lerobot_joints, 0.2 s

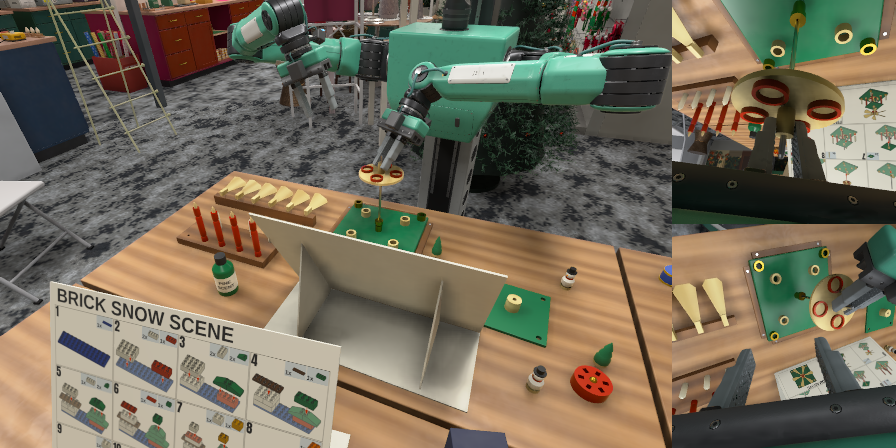R joints 105 49 -81 108 -62 88 -124, 516 -160 324, -5 37 -93, -12 92 37, 60. L joints 105 27 -98 129 59 -76 88, 504 0 213, 60 -23 -77, 36 93 0, 16. Torso joints 520. Base. Camera 1243 337 606, -69 -44 -57, -52 85 -3
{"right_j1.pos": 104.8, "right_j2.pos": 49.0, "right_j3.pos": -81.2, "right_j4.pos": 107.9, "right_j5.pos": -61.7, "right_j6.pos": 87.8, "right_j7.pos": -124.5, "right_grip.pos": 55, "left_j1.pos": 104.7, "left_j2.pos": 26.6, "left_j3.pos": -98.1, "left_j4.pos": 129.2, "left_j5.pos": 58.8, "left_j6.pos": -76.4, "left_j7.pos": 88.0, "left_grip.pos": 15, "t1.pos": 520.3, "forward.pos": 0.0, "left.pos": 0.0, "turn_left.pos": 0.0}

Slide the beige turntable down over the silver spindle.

{"right_j1.pos": 105.0, "right_j2.pos": 49.0, "right_j3.pos": -81.2, "right_j4.pos": 107.8, "right_j5.pos": -61.6, "right_j6.pos": 87.9, "right_j7.pos": -124.4, "right_grip.pos": 55, "left_j1.pos": 100.9, "left_j2.pos": 25.9, "left_j3.pos": -102.4, "left_j4.pos": 129.4, "left_j5.pos": 51.7, "left_j6.pos": -75.2, "left_j7.pos": 90.9, "left_grip.pos": 0, "t1.pos": 519.0, "forward.pos": 0.0, "left.pos": 0.1, "turn_left.pos": 0.0}
